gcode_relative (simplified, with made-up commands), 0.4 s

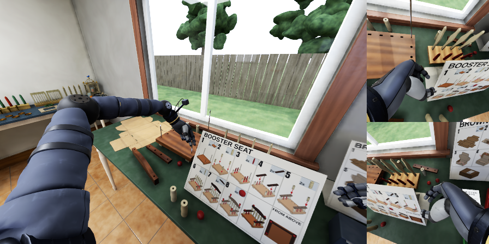R 530 -228 242, -18 71 -68, 90 -16 -41, 28, tips 15 25 124, 24 68 125, 6 68 125, -10 40 66, -21 39 59. L 581 266 203, -36 -67 -65, -88 1 48, 15, tips 15 -26 124, 15 -68 126, 6 -43 75, -10 -40 66, -22 -39 60. Base. Head 31 28. Camera 129 47 584, 76 46 -46, 51 -86 0

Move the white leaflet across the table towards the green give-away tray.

T1 G91 G1 X-3.9 Y14.2 Z-35.1 A0.9 B3.5 C-2.0 S28.0
T2 G91 G1 X0.0 Y0.0 Z0.0 A0.0 B0.0 C0.0 S15.5
